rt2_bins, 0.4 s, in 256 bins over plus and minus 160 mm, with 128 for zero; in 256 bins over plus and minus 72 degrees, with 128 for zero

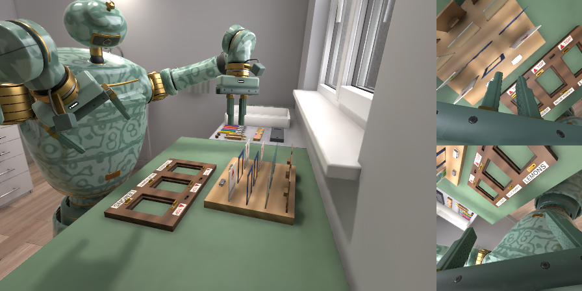R 437 -169 224, -23 63 -74, -36 -76 -54, 106. L 585 142 210, 10 -15 -98, -60 -80 6, 22. Base. Camera 926 -443 377, -53 78 -34, 82 57 2

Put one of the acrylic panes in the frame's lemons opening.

0 146 151 164 165 171 107 16 209 107 101 123 115 81 205 128 128 128
